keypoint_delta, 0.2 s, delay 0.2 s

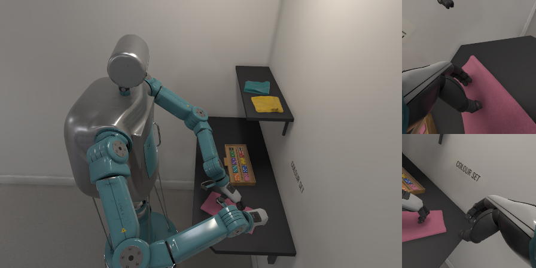R 206 798 504, 4 96 28, 95 -13 29, 29, tips 15 25 124, 21 69 125, 5 69 125. L 156 941 670, 0 100 0, -88 0 48, 53, tips 15 -13 124, 21 -81 126, 4 -81 125. Base. Camera 961, 2 61 79, 100 -3 0

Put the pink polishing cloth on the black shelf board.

R500500500496501499504499501t500500500i500500500m500500500 L500507500496499502504499498t500499500i500501500m500500500 B500500500
